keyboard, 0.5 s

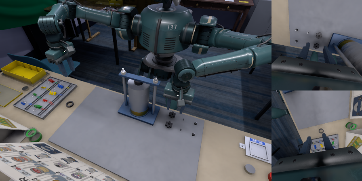R -317 425 565, 0 100 -1, -41 -1 -91, 38. L 163 534 426, 1 100 0, -91 0 41, 46. Base. Camera 672, -1 70 71, 100 2 0

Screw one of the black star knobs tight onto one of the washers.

L> a9 f70 s3
